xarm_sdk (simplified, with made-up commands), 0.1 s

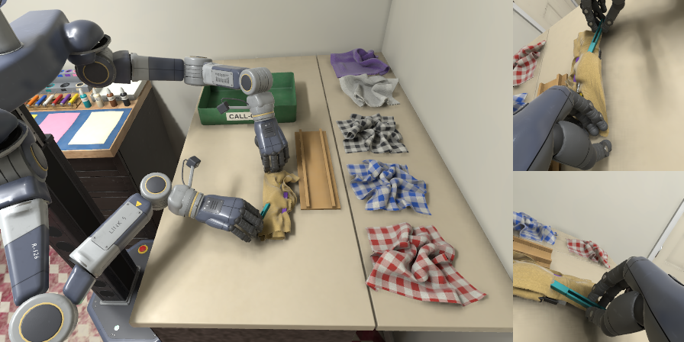R 538 -188 28, 57 4 -82, 78 -33 53, 4, tips 17 38 124, 23 57 126, 3 56 126, -12 49 120, -28 51 109. L 563 27 16, -2 8 -100, -34 94 8, 12, tips 15 -33 124, 21 -59 125, 4 -60 125, -12 -62 122, -27 -64 109. Base. Camera 602 -637 641, -7 71 -70, 100 4 -7
right.set_servo_cartesian([538.5, -188.3, 28.0, 147.1, -12.7, 75.5])
right.set_gripper_position(34)
right.move_thumb(16.8, 37.8, 124.3)
right.move_index(22.9, 57.0, 125.8)
right.move_middle(3.4, 56.2, 125.8)
right.move_ring(-12.0, 48.8, 120.4)
right.move_little(-27.9, 51.4, 109.0)
left.set_servo_cartesian([563.4, 27.2, 16.4, 175.3, 0.3, -160.2])
left.set_gripper_position(107)
left.move_thumb(15.0, -32.8, 124.3)
left.move_index(20.9, -59.3, 125.3)
left.move_middle(4.1, -60.5, 125.3)
left.move_ring(-12.4, -61.9, 122.1)
left.move_little(-27.3, -63.6, 109.3)
base.move(0.0, 0.0, 0.0)

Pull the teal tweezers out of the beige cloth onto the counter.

right.set_servo_cartesian([538.3, -187.0, 27.3, 147.2, -12.7, 75.4])
right.set_gripper_position(0)
right.move_thumb(18.3, 66.1, 110.9)
right.move_index(20.2, 40.3, 118.8)
right.move_middle(4.3, 46.2, 120.8)
right.move_ring(-12.0, 47.2, 120.2)
right.move_little(-27.8, 51.3, 109.0)
left.set_servo_cartesian([563.2, 29.2, 11.5, 174.8, 0.2, -160.2])
left.set_gripper_position(118)
left.move_thumb(14.7, -32.3, 124.3)
left.move_index(20.9, -60.3, 125.2)
left.move_middle(4.1, -63.1, 126.0)
left.move_little(-27.4, -63.3, 109.3)
base.move(-0.2, -0.1, 0.0)
